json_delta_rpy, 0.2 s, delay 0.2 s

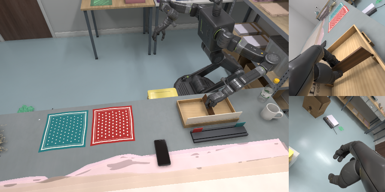R 486 -35 198, 0 0 -100, 100 0 0, 40, tips 15 19 124, 24 74 125, 6 75 125, -10 40 66, -21 39 59. L 300 612 67, 24 16 -96, -97 -1 -24, 0, tips 16 -39 125, 24 -52 126, 7 -54 124, -10 -43 56, -22 -42 51. Base. Camera 895 1246 1081, -14 -62 -77, -98 21 1

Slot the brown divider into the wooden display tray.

{"left": {"position": {"x": -0.1, "y": -0.1, "z": -0.6}, "rotation": {"roll": 0.3, "pitch": 1.8, "yaw": -0.6}, "middle": {"middle_x": -0.4, "middle_y": -0.9, "middle_z": 0.3}}}
